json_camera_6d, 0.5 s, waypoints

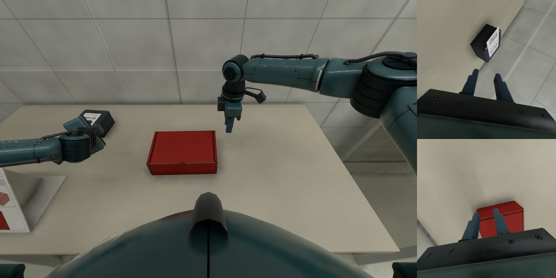R 72 -48 601, -2 67 74, 2 74 -67, 30. L -412 -37 589, -41 -27 87, -38 -82 -43, 36. Base. Head 0 48. Camera 568, 0 -67 -74
{"right": {"position": [0.072, -0.048, 0.601], "rotation": [1.000, 0.000, 0.024, 0.016, 0.741, -0.671], "gripper": 0.030}, "left": {"position": [-0.412, -0.037, 0.589], "rotation": [-0.833, 0.504, -0.229, -0.376, -0.819, -0.433], "gripper": 0.036}, "base": [0.000, 0.000, 0.000], "head": [0.000, 0.838]}

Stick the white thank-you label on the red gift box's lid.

{"right": {"position": [0.072, -0.048, 0.601], "rotation": [1.000, 0.000, 0.024, 0.016, 0.741, -0.672], "gripper": 0.030}, "left": {"position": [-0.524, -0.051, 0.619], "rotation": [-0.920, 0.289, -0.264, -0.103, -0.830, -0.548], "gripper": 0.036}, "base": [0.000, 0.000, 0.000], "head": [-0.001, 0.838]}
